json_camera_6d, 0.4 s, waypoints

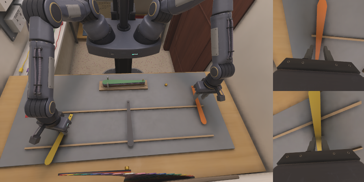R -335 182 681, -8 57 82, -98 -20 4, 19. L 333 33 805, -7 52 85, -99 4 -10, 35. Base. Camera 1552, 7 -52 -85
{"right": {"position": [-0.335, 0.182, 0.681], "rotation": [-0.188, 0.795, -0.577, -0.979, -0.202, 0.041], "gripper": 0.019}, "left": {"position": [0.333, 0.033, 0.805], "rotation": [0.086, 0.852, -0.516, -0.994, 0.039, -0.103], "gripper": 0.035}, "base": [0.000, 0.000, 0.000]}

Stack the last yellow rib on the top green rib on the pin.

{"right": {"position": [-0.308, 0.138, 0.652], "rotation": [-0.290, 0.795, -0.533, -0.954, -0.285, 0.094], "gripper": 0.013}, "left": {"position": [0.333, 0.033, 0.805], "rotation": [0.086, 0.852, -0.516, -0.994, 0.039, -0.103], "gripper": 0.035}, "base": [0.000, 0.000, 0.000]}
